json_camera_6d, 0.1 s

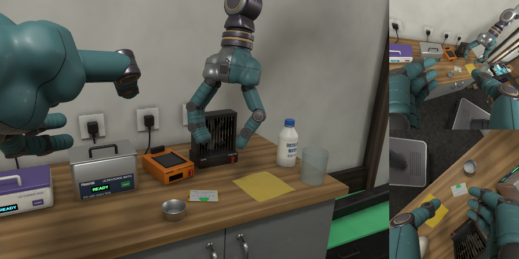R 75 17 887, -15 98 12, -95 -17 26, 77, tips 0 -54 232, 37 52 235, 0 52 235, -37 52 235. L -165 -39 506, 17 10 98, 92 -38 -12, 99, tips 0 65 232, 37 -62 234, 0 -62 234, -37 -62 234. Camera 1295, 0 -94 -34
{"right": {"position": [0.075, 0.017, 0.887], "rotation": [-0.276, 0.072, -0.958, -0.950, -0.172, 0.261], "gripper": 0.077, "thumb": [0.000, -0.054, 0.232], "index": [0.037, 0.052, 0.235], "middle": [0.000, 0.052, 0.235], "ring": [-0.037, 0.052, 0.235]}, "left": {"position": [-0.165, -0.039, 0.506], "rotation": [-0.361, -0.920, 0.153, 0.918, -0.379, -0.117], "gripper": 0.099, "thumb": [0.000, 0.065, 0.232], "index": [0.037, -0.062, 0.234], "middle": [0.000, -0.062, 0.234], "ring": [-0.037, -0.062, 0.234]}}

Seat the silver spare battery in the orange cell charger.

{"right": {"position": [0.057, 0.049, 0.883], "rotation": [-0.192, 0.170, -0.967, -0.976, -0.135, 0.170], "gripper": 0.081, "thumb": [0.000, -0.056, 0.232], "index": [0.037, 0.053, 0.235], "middle": [0.000, 0.053, 0.235], "ring": [-0.037, 0.053, 0.235]}, "left": {"position": [-0.165, -0.039, 0.506], "rotation": [-0.359, -0.921, 0.152, 0.918, -0.378, -0.119], "gripper": 0.100, "thumb": [0.000, 0.065, 0.232], "index": [0.037, -0.063, 0.235], "middle": [0.000, -0.063, 0.235], "ring": [-0.037, -0.063, 0.235]}}
